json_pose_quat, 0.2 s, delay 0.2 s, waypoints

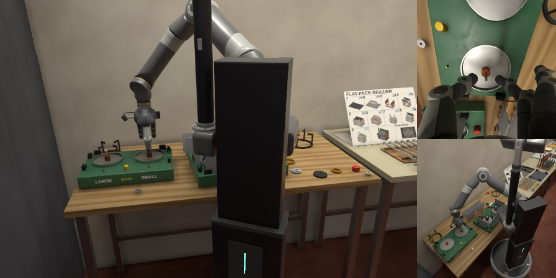R 209 557 130, 2 2 -100, 84 54 3, 38, tips 0 -31 176, 30 107 171, 0 30 178, -30 106 171. Base. Camera -921 -193 656, 87 35 -36, 36 -93 -3
{"arm": {"position": [0.209, 0.557, 0.130], "rotation": [0.006, 0.477, 0.879, 0.014], "gripper": 0.038, "thumb": [0.000, -0.031, 0.176], "index": [0.030, 0.107, 0.171], "middle": [0.000, 0.030, 0.178], "ring": [-0.030, 0.106, 0.171]}, "base": [0.000, 0.000, 0.000]}

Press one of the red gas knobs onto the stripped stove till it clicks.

{"arm": {"position": [0.223, 0.520, 0.200], "rotation": [0.006, 0.483, 0.875, 0.012], "gripper": 0.045, "thumb": [0.000, -0.036, 0.176], "index": [0.030, 0.124, 0.157], "middle": [0.000, 0.033, 0.178], "ring": [-0.030, 0.123, 0.158]}}
